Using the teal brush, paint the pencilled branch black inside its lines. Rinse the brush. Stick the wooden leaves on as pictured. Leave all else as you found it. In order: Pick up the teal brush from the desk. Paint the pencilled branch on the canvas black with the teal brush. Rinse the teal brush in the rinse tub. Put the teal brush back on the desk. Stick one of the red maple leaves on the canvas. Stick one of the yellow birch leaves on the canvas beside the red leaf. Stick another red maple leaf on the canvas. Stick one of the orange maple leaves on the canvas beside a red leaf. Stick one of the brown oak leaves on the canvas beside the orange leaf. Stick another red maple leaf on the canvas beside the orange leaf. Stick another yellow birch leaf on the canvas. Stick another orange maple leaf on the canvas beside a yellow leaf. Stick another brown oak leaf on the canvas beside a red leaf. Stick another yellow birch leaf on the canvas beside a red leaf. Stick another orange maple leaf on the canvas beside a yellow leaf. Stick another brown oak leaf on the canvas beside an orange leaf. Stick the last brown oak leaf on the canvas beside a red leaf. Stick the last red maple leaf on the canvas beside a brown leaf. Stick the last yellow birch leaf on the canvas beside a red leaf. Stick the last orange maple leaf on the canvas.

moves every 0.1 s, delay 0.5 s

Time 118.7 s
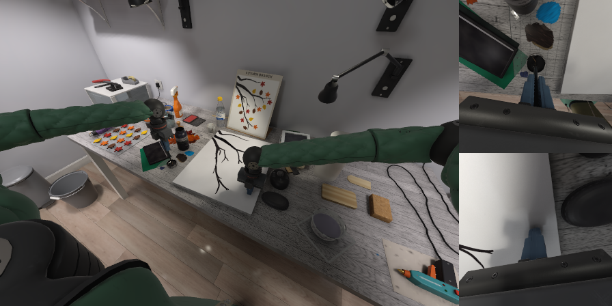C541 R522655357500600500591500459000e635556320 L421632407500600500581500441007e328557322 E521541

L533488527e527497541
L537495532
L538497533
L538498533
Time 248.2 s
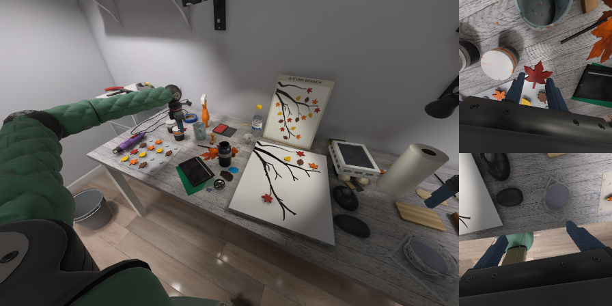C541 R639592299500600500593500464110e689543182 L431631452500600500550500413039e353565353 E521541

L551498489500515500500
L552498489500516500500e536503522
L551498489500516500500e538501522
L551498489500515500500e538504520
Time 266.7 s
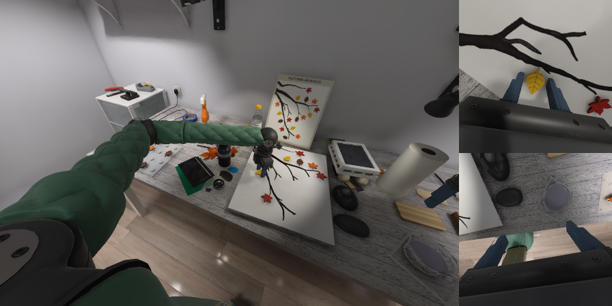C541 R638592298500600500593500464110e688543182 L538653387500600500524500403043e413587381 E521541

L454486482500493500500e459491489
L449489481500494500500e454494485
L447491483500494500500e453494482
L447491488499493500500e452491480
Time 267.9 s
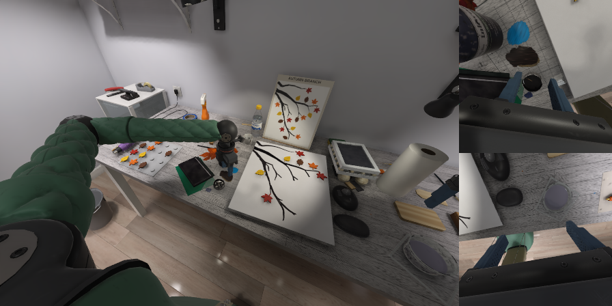C541 R639592299500600500593500464110e688543182 L496639377501600500547500412051e370576365 E521541

L450499524500492500500
L452499523501492500500
L450499524501492501500
L450499524500492501500
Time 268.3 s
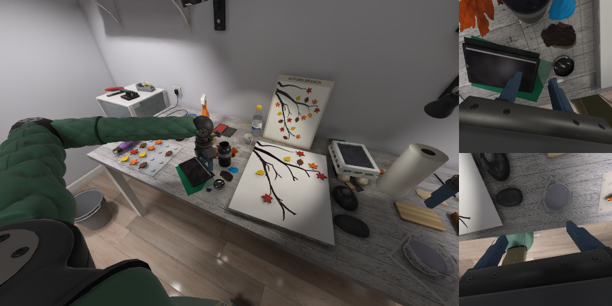C541 R639592299500600500593500464110e689543183 L471638385500600500559500419051e352571351 E521541

L452499523500492500500
L451500524500492500500
L452501525500492500500
L452502526500492500500
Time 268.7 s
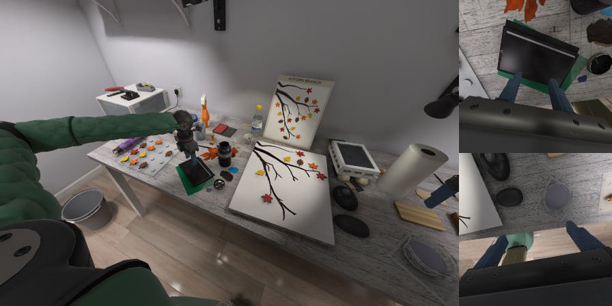C541 R639592299500600500593500464110e689543183 L449638395500600500568500427051e339567339 E521541

L454502525501492500500
L454503526501492501500
L453504527500492501500e498497498
L454505528500491500500e501498502
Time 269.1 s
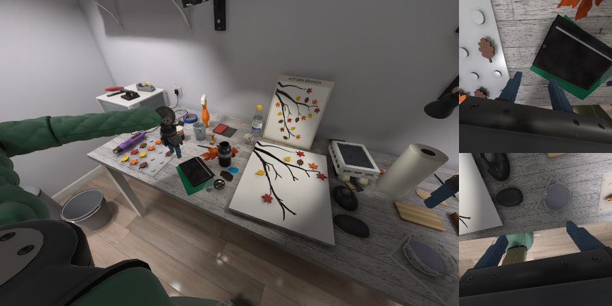C541 R639592299500600500593500464110e689543183 L428638407500600500577499436051e331563329 E521541

L456505528501492500500
L456507528501492501500
L458506527501492501500
L466505522500494500500
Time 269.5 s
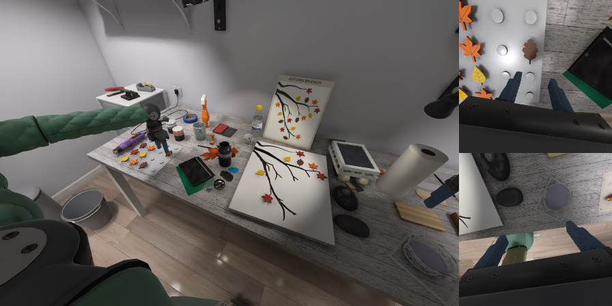C541 R639592299500600500593500464110e689543183 L407640419500600500584500446051e328562323 E521541

L476504516500496500500
L489501508501498501500
hold
hold
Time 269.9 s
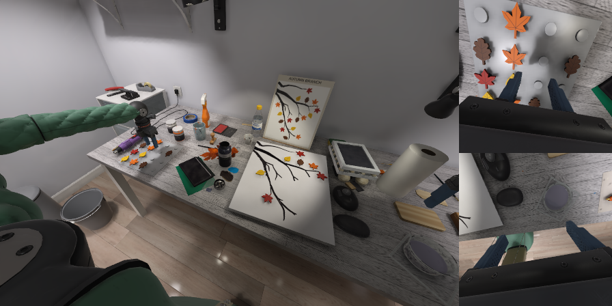C541 R639592299500600500593500464110e689543183 L387643432500600500590500457051e328561323 E521541

hold
hold
L501497499
L502497498
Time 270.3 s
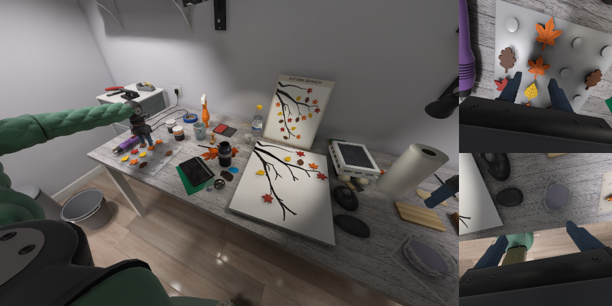C541 R639592299500600500593500464110e689543183 L378646438500600500592500462051e329562324 E521541

hold
hold
hold
L501505499
L501512499
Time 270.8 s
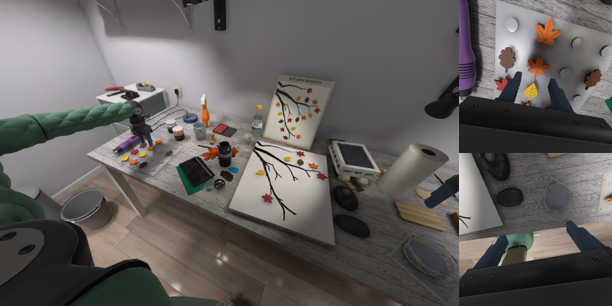C541 R639592299500600500593500464110e689543183 L379645438500600500592500462051e329562324 E521541

L501516499
L500515499
L501512499
L501509498
L501504498
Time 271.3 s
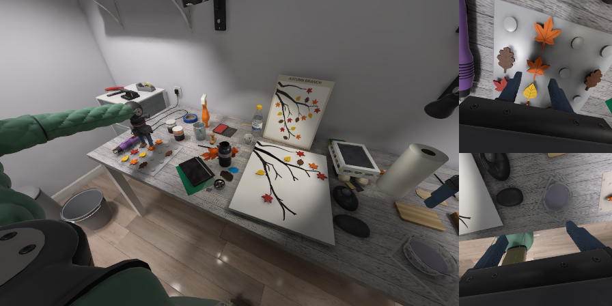C541 R639592299500600500593500464110e689543183 L379647438500600500592500462051e329562324 E521541

hold
hold
L500498499500500500460
L500499499500500500460
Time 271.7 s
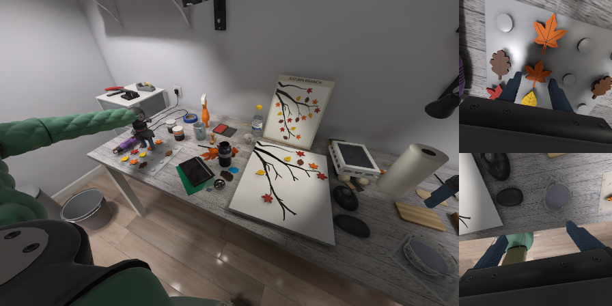C541 R639592299500600500593500464110e689543183 L379654438500600500592500462051e330564326 E521541

L501499499500500500460
L501499499500500500490
L501499499500500500490
L501499499500500500490
hold
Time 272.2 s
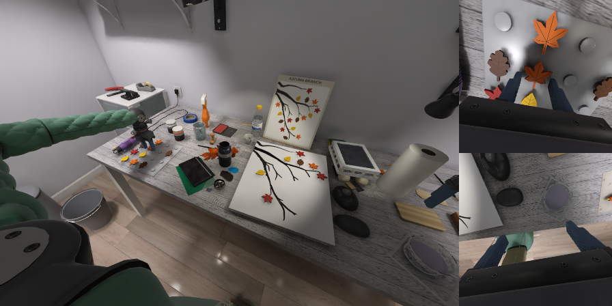C541 R639592299500600500593500464110e689543183 L379655437500600500592500462041e330564326 E521541

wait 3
L502487499500503500500
L505476500500507500500
L514473501500512500500
L525477502500516500500e508497513
L531482503500518500500e511501516
L533484505500519500500e512503517
L532488504500518500500
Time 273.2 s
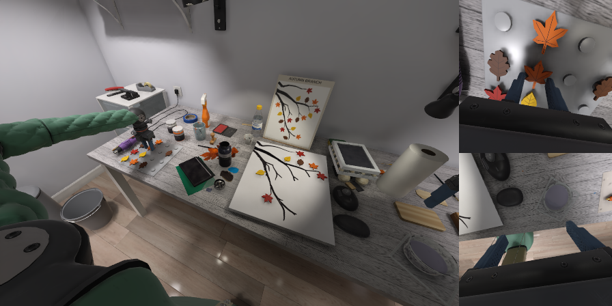C541 R639592299500600500593500464110e689543183 L379653438500600500592500460039e330564326 E521541

L532486504500518500500
L533487502500519500500
L533488503501519500500
L533489503500518500500
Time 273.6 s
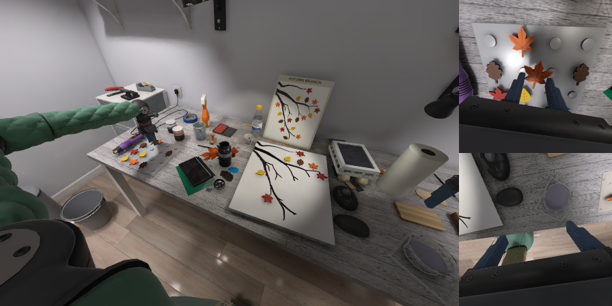C541 R639592299500600500593500464110e689543183 L387645439500600500582500443039e332563329 E521541

L533491502500518500500
L533493501500518499500
L532493501500519499500
L532494500500518500500e519501521
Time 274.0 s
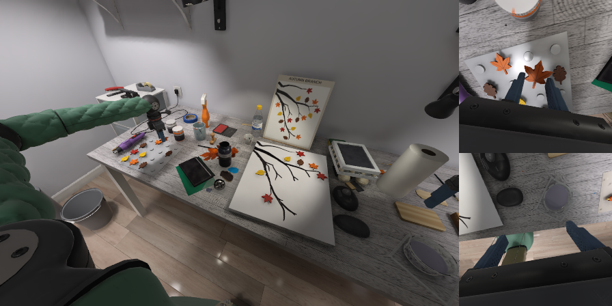C541 R639592299500600500593500464110e689543183 L403639441500600500560500420039e336564335 E521541

L533494500500518500500
L534494500501519500500
L533496500500519500500
L532497500500518500500
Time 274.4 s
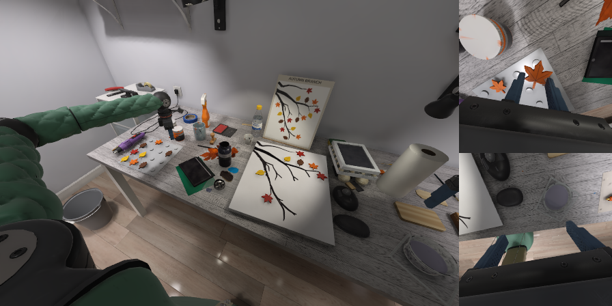C541 R639592299500600500593500464110e689543183 L416636442500600500538500408039e342566341 E521541

L532497500500518500500
L532497499500518500500
L533498499500519500500
L532498499501519500500e522502518
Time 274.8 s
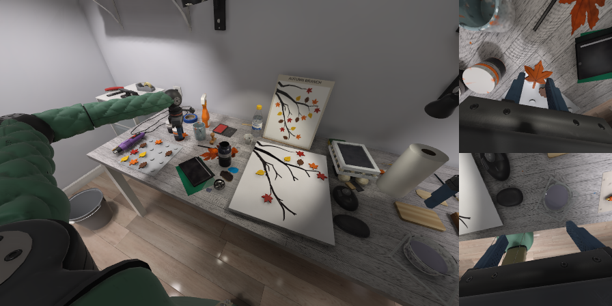C541 R639592299500600500593500464110e689543182 L430634443500600500511500401039e348566348 E521541

L532498499501518499500e523501518
L533498499500518499500
L531499499500518500500
L533499499500519500500
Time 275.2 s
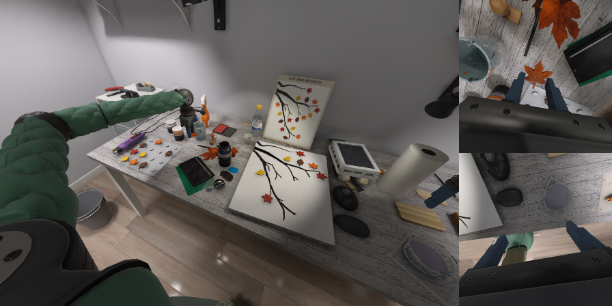C541 R639592298500600500593500464110e689543182 L446633443500600499479499402039e356568355 E521541

L532499499500518500500
L531499498500518500500
L532499498500519500500e527502516
L531499498500518500500e528501516
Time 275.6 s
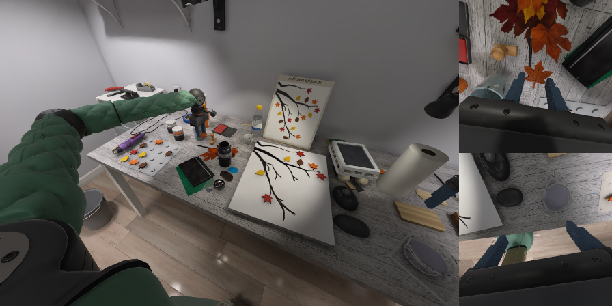C541 R639592298500600500593500464110e689543182 L461633443500600500452500412039e363569361 E521541

L531499497501518499500e526503514
L530499496501518499500e526505513
L529500494500519500500e527504513
L529501493500519500500e526503512
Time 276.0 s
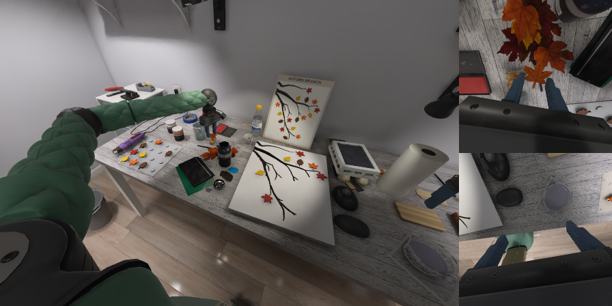C541 R639592298500600500593500464110e689543182 L475633442500600500429500430039e373570367 E521541

L528502492500518500500
L526503491500518500500
L527503489500519499500
L526503488500519499500
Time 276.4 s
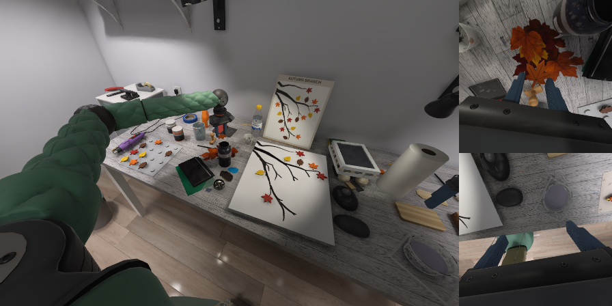C541 R639592298500600500593500464110e688543182 L489633441500600500412500452039e382570373 E521541

L524504487500518500500
L525505485500518500500
L524505484500518500500e521501507
L523505483500519500500e522502507
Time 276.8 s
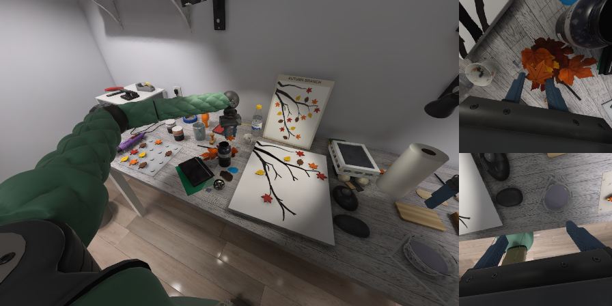C541 R639592298500600500593500464110e688543182 L502635438500600500402500479039e391571377 E521541

L522505483500518499500e521505506
L522507480500518499500
L521507479500518500500
L520507478500518500500
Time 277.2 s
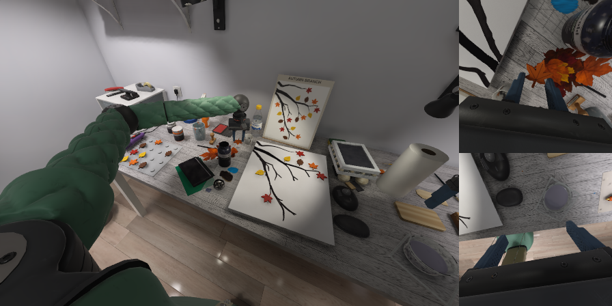C541 R639592298500600500593500464110e688543182 L512637433500600500400500504039e399573379 E521541

L520508477500519500500
L519508477500519500500
L518508478500517499500
L515506481500514499500
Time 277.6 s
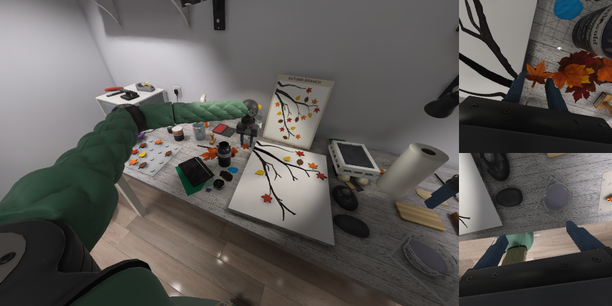C541 R639592298500600500593500464110e688543182 L524640424500600500406500535039e405574381 E521541

L510504486500510500500
L505501493500505500500
hold
hold
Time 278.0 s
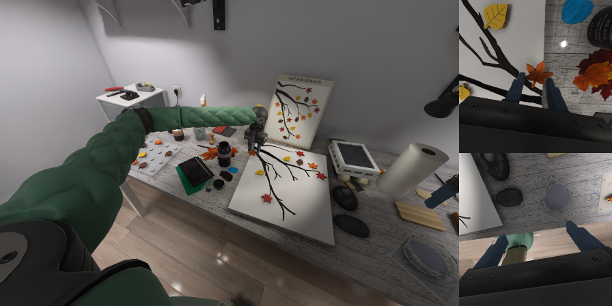C541 R639592298500600500593500464110e688543182 L533644415499600500420500560039e411576383 E521541

hold
hold
hold
L498499499
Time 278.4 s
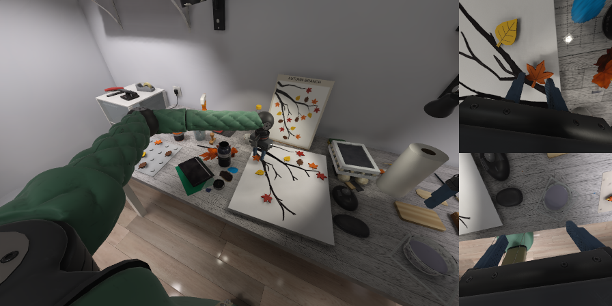C541 R638592298500600500593500464110e688543182 L538647409500600500431500572039e415578383 E521541

L497499499
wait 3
L499502500500497500500
L499504500500494500500
L499506499500493500500e507503501
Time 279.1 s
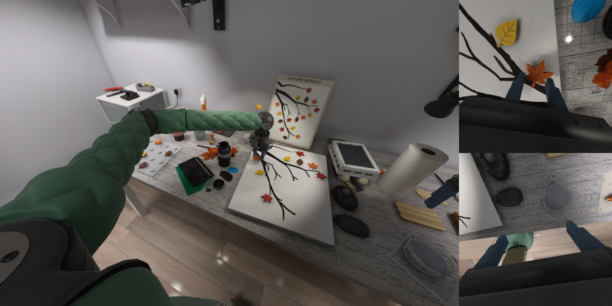C541 R638592298500600500593500464110e688543182 L538647409500600500431500572039e415578383 E521541

L498506499500493500500
L498507499500494500500
L498508499500495500500
L499507499
L499506500
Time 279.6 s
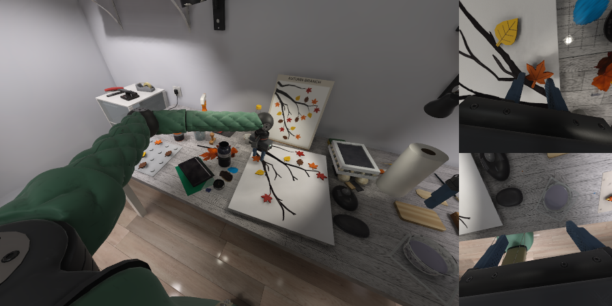C541 R638592298500600500593500464110e688543182 L538648409500600500428500569039e415579383 E521541

L499504500
hold
hold
hold
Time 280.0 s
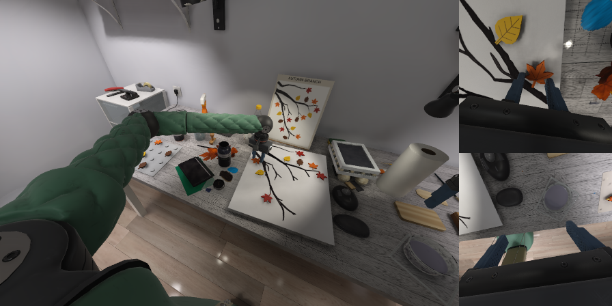C541 R638592298500600500593500464110e688543182 L538652409500600500422500562039e415580383 E521541

L499501499
L499500499500500499510
L499499499
hold
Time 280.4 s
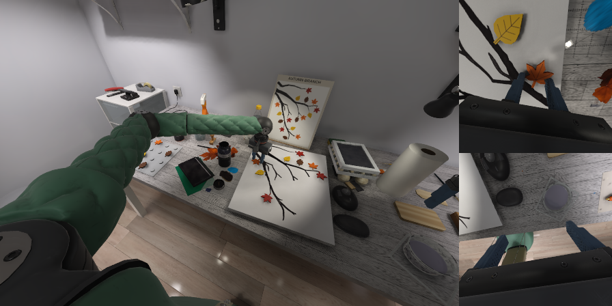C541 R639592298500600500593500464110e688543183 L538653409500600500421500562039e415581383 E521541

hold
hold
L499493500
L498487499500499500500
L492479494500497500500
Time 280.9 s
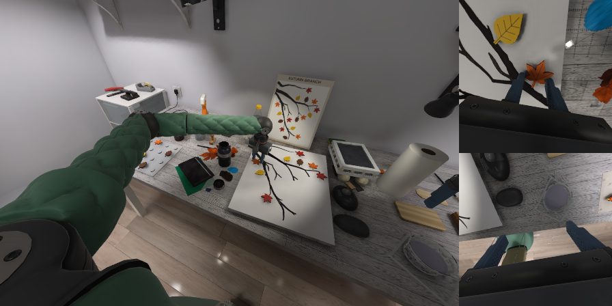C541 R639592298500600500593500464110e688543182 L538653409500600500421500562046e415581383 E521541

L485475487500495500497
L473477477500496500500
L463484467500498500500e467492492
L458487465
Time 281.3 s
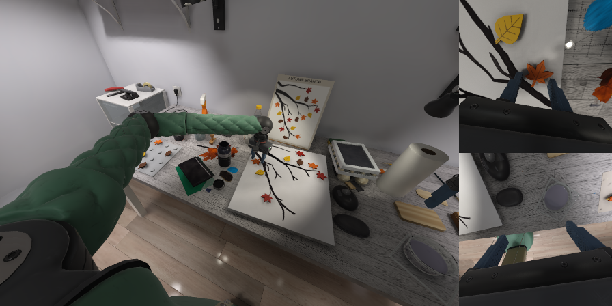C541 R638592298500600500593500464110e688543182 L538652409500600500421500561049e415580382 E521541

L457488466
L454489470499499500500
L451491476
L448492483499498501500
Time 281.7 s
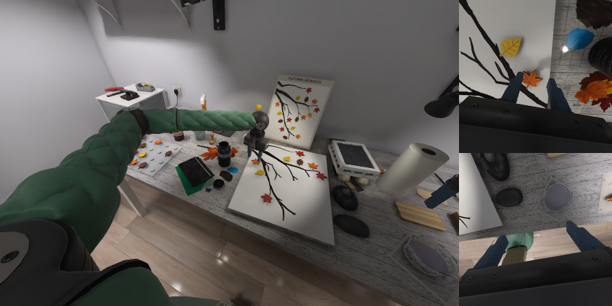C541 R638592298500600500593500464110e688543182 L529643401500600500418500557046e406577381 E521541

L445494488e454491475
L445496494500498500500e454489472
L444497498500498500500
L443498502499498500500
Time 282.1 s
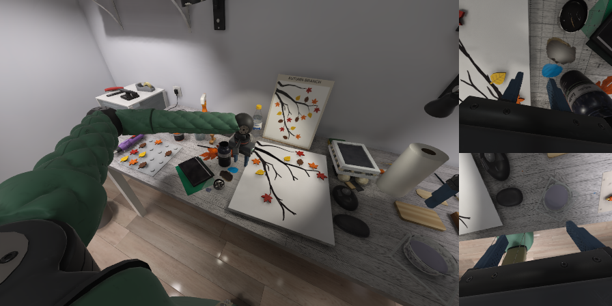C541 R639592298500600500593500464110e688543182 L510638388501600500417500556046e387573375 E521541

L445499505499497500500
L446499506500497500500
L446499507500498500500
L446499507500498501500
